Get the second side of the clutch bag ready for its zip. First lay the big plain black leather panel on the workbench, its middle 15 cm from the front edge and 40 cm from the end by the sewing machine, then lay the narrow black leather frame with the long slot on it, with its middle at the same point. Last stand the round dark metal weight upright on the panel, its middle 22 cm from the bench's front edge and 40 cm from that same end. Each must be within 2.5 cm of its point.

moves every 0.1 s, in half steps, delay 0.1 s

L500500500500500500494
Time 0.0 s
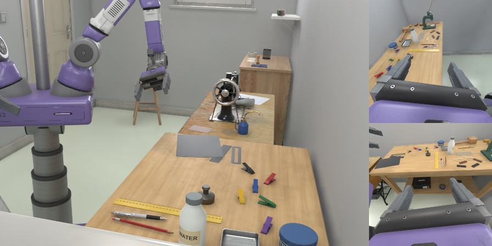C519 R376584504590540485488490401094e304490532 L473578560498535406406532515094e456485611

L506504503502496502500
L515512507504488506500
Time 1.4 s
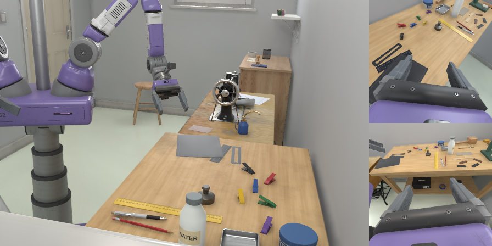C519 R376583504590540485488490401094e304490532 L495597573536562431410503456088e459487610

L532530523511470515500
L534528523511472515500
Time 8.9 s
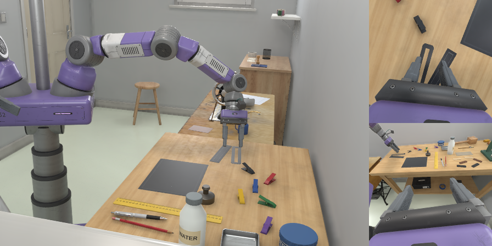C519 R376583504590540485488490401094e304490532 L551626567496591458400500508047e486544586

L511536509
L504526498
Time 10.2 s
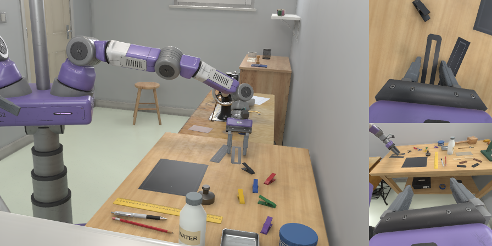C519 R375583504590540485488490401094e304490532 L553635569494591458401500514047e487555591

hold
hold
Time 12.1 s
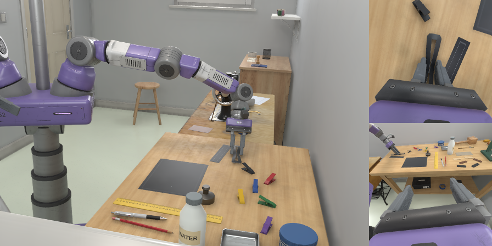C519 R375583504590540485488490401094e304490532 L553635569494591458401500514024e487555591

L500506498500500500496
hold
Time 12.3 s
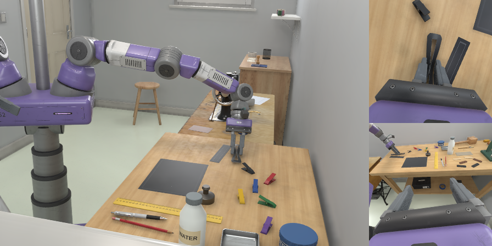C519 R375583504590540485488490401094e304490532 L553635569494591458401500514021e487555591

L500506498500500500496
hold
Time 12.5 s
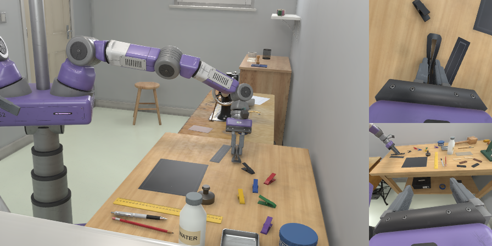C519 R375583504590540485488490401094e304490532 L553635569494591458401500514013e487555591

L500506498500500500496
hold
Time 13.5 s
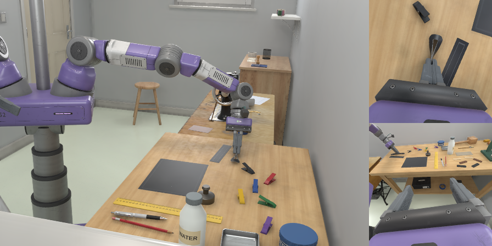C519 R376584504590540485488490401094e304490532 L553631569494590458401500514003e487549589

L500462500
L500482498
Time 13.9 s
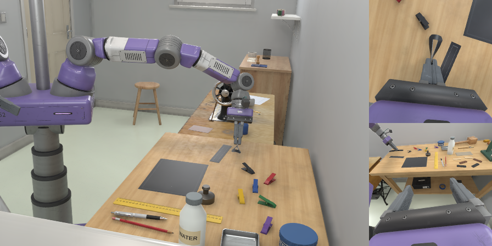C519 R376583504590540485488490401094e304490532 L553625569494590458401500514003e487545588

hold
hold
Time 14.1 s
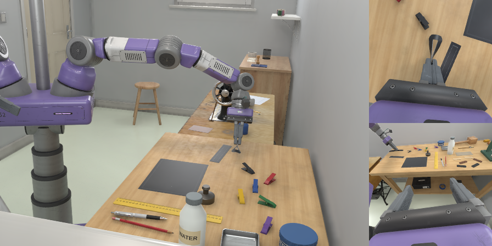C519 R376583504590540485488490401094e304490532 L553625569494590458401500514003e487545589

hold
L483500483
L463498467
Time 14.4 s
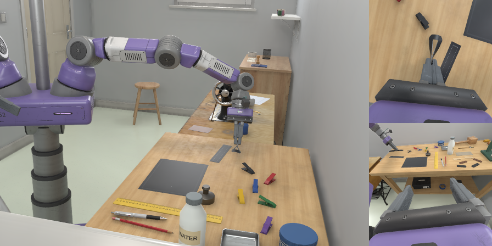C519 R376583504590540485488490401094e304490532 L553625569494591458401500514003e486543587

L444496449502502500500e477436440
L429498438502504502500e469434436
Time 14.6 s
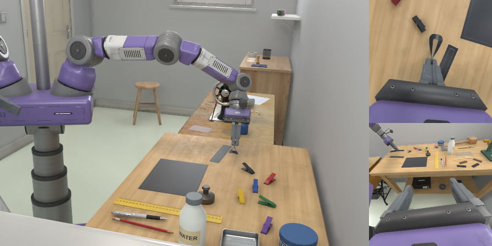C519 R376583504590540485488490401094e304490532 L548625565495590458401500514003e484535581

L422498432500504502500e463434443
L420496432500504500500
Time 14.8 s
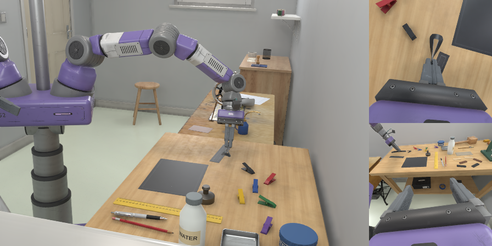C519 R376583504590540485488490401094e304490532 L540624557494591458401500515003e480528574

L420498432500504500500
L422498432500504502500
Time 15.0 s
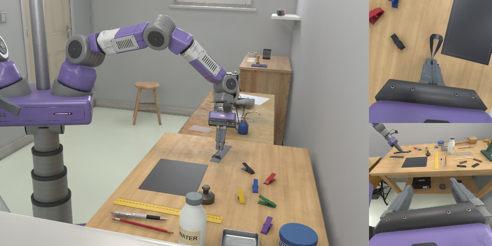C519 R376584504590540485488490401094e304490532 L533624551493591458401500517003e478525572

L422498432500504502500
L422498432
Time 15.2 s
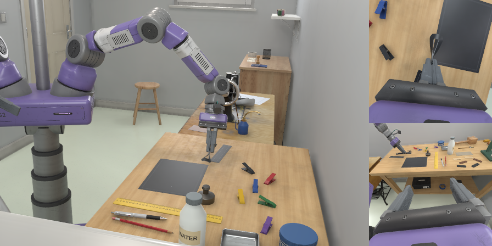C519 R376583504590540485488490401094e304490532 L522624542492591458402500518003e472517566

L420498432500504500500
L422498432500504500500
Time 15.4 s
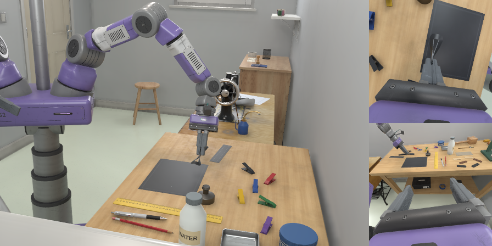C519 R376583504590540485488490401094e304490532 L514624534492591458402500519003e468513563

L426502436
L435512441500502500500
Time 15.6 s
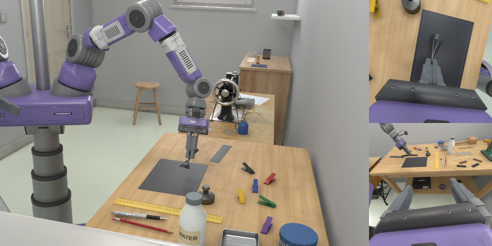C519 R376583504590540485488490401094e304490532 L507623529492591458402500520003e466511562

L459534463
L481552486500502502500e506536479
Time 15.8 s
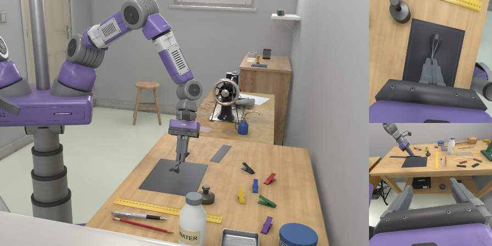C519 R376583504590540485488490401094e304490532 L498625521491591459402500521003e463511558

L496548498
L500532500500500500540
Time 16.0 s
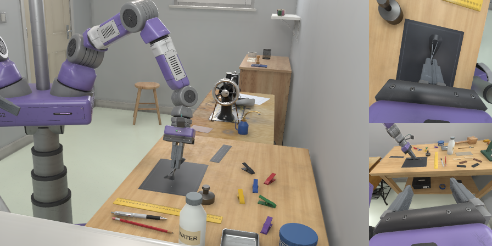C519 R376584504590540485488490401094e304490532 L497632520490591459402499522003e465516556

L500514500500500498540
L500504500500500500540
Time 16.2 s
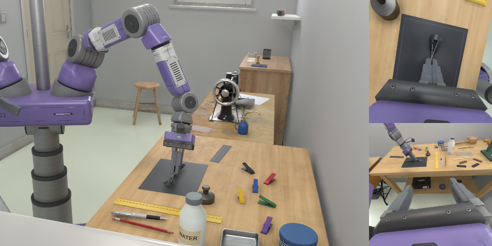C519 R376583504590540485488490401094e304490532 L497634520491591459402500522003e465517556

L502500500500500500540
L502500502500500500538
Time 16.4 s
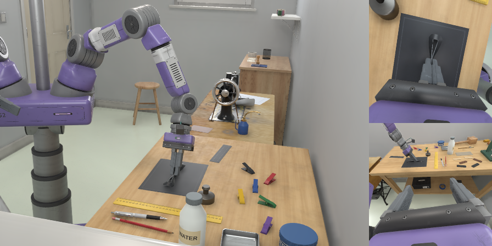C519 R376583504590540485488490401094e304490532 L497634520491591459402500522017e465517556

hold
L500500500
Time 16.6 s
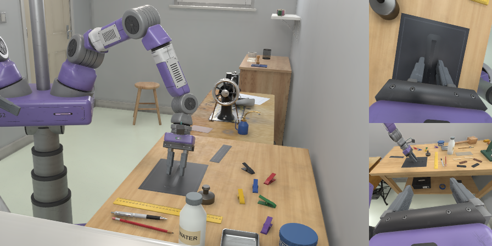C519 R376583504590540485488490401094e304490532 L497634520491591459402500522046e465517556

hold
hold
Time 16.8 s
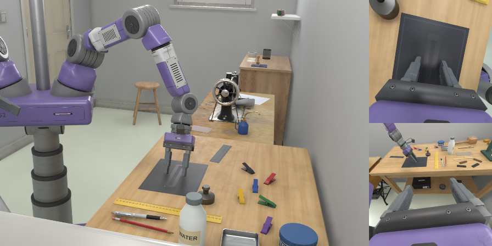C519 R376583504590540485488490401094e304490532 L497634520491591459402500522048e465517556

hold
L502478496
L507456489
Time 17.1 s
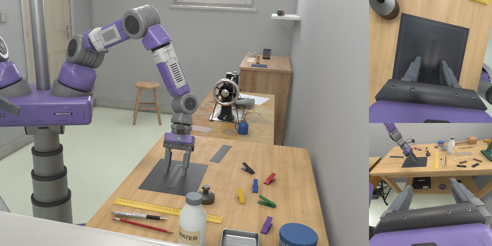C519 R376584504590540485488490401094e304490532 L497634520491591459402500522048e465516556

L516442475500492500500
L525440462498484500500
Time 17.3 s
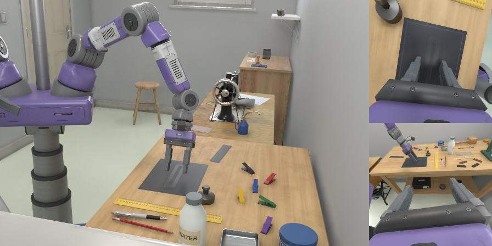C519 R376583504590540485488490401094e304490532 L498628519491591459402500521048e462512556

L532458453498476498500
L534484451498468498500
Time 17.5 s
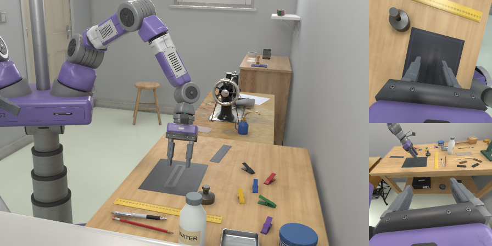C519 R376583504590540485488490401094e304490532 L501623515493590458401500516048e461511555

L534498449498466500500
L536502449496466500500
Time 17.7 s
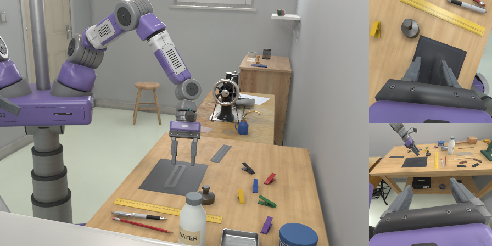C519 R376583504590540485488490401094e304490532 L504621510499590457400501504048e459511553

L534502449496466498500
L534500451496466498500
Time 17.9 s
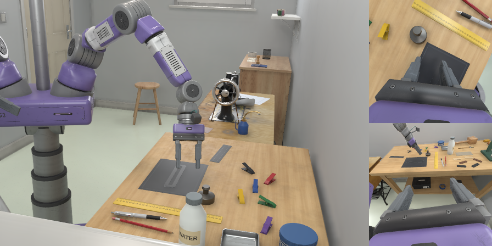C519 R376584504590540485488490401094e304490532 L509621503506589456401500488048e458515549

L534500453498466498500
L534502453498466500500
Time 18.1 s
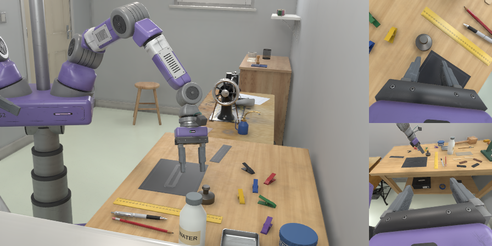C519 R376583504590540485488490401094e304490532 L513621497512589456403500475048e456518546

L534502451496466498500
L532500453496466498500
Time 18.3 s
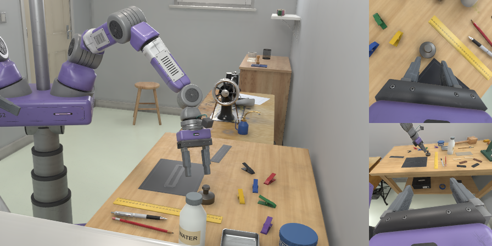C519 R376583504590540485488490401094e304490532 L517621492517589457407500463048e454522542

L527500464498472500500
L518500474498482500500
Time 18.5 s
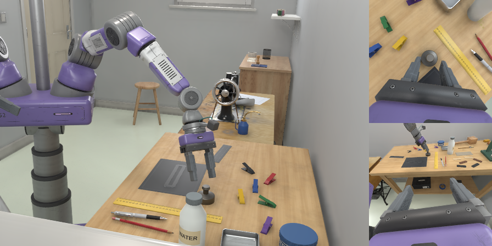C519 R376583504590540485488490401094e304490532 L520621488522588458411500454048e453525540

L509500487498490498500
L504500498500496498500
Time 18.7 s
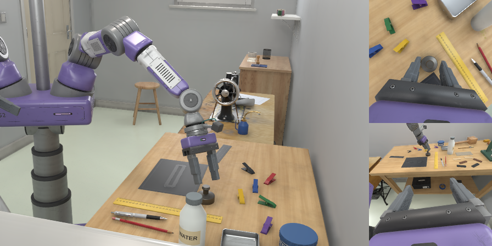C519 R376584504590540485488490401094e304490532 L522621485525588459415500447048e452528538

hold
L500500500
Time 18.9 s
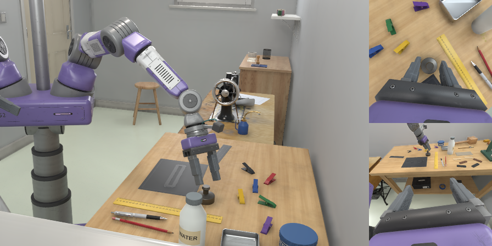C519 R376583504590540485488490401094e304490532 L522621485526588460416500446048e452528538

L500504500
L498518500
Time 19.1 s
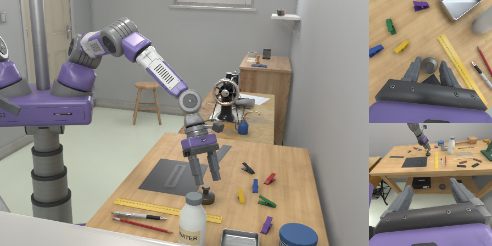C519 R376583504590540485488490401094e304490532 L522622485526588459416500446048e452528538

L498534502
L500538502
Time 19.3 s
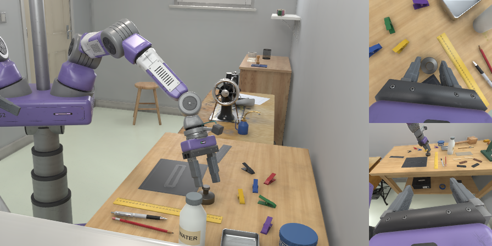C519 R376583504590540485488490401094e304490532 L522625485526588460416500446048e453531538

L500530500
L498516498
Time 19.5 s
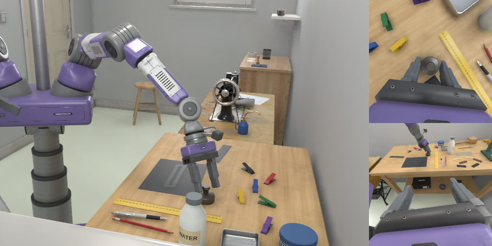C519 R376584504590540485488490401094e304490532 L522628485526588459416500446048e453532538

hold
hold
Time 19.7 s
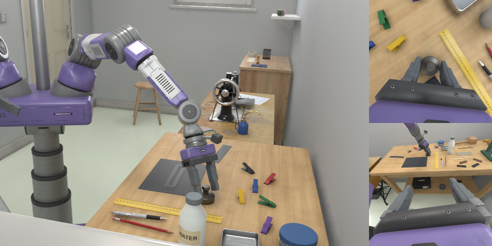C519 R376583504590540485488490401094e304490532 L522629485526588459416500446048e453533537

L502500500500500500460
L502500500500500500460
L500500500500500500460
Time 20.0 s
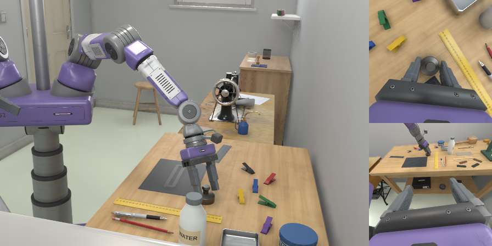C519 R376583504590540485488490401094e304490532 L522629485526588459416500446048e454534537

L500500500500500500460
hold
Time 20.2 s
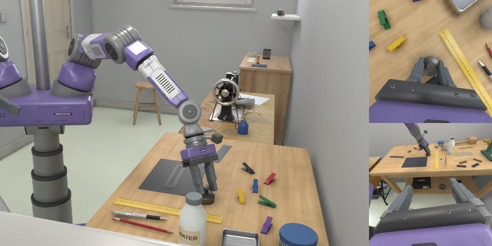C519 R376583504590540485488490401094e304490532 L522629485526588459416500446023e453534537

hold
L500496500
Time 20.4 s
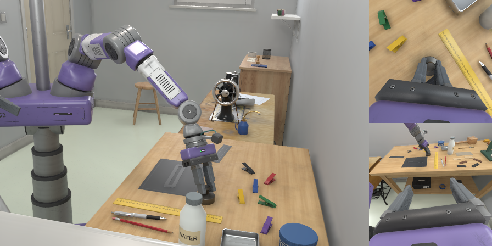C519 R376583504590540485488490401094e304490532 L522629485526588459416500446023e454534537

L500482500
L500462500
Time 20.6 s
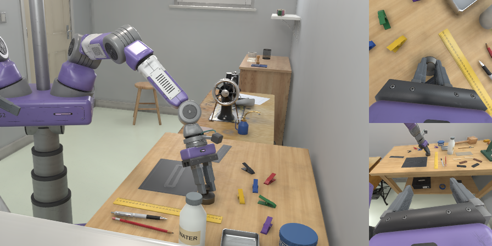C519 R376584504590540485488490401094e304490532 L522628485526588460416500446023e453533537

L500454500
L498460500
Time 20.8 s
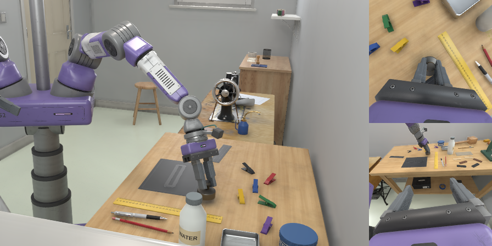C519 R376583504590540485488490401094e304490532 L522623485526588460416500446023e452529538

L500476500
hold
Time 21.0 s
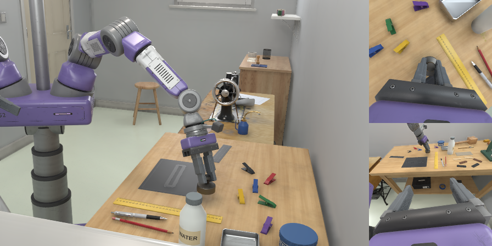C519 R376583504590540485488490401094e304490532 L522620485526588460416500446023e452527538

hold
L496498518e500486504
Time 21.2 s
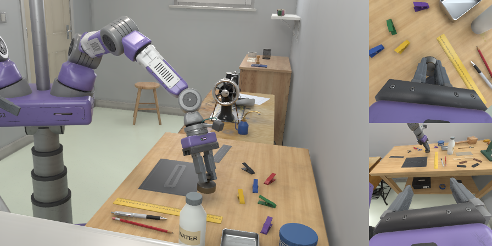C519 R376584504590540485488490401094e304490532 L522621485526588460416500446023e452527538

L490496543e503468512
L485496565
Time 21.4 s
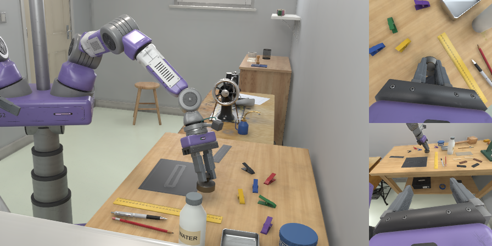C519 R376584504590540485488490401094e304490532 L521620489526588459416500446023e452524539

L481496584
L480498592
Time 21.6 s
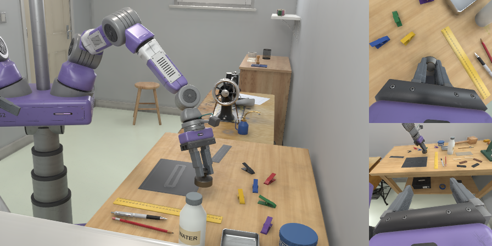C519 R376584504590540485488490401094e304490532 L520620496526587459416500446023e452521541

L480498592
L481506582
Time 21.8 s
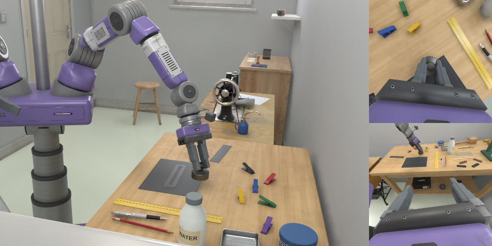C519 R376584504590540485488490401094e304490532 L517620508526588459416500446023e457511551

L484514568e521484534
L489530541
